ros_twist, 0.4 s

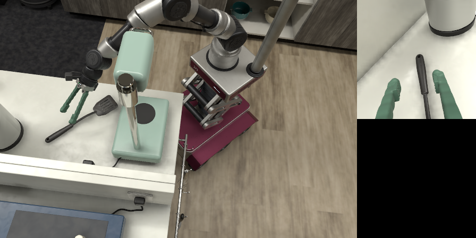R 810 -109 401, 75 11 -66, 3 -99 -14, 56. Camera 844 520 1412, -33 -31 -89, -78 63 7

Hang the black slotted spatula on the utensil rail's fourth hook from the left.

twist: {linear: {x: 0.010, y: 0.004, z: -0.004}, angular: {x: 0.00, y: 0.00, z: -0.02}}
gripper: {position: 0.056}
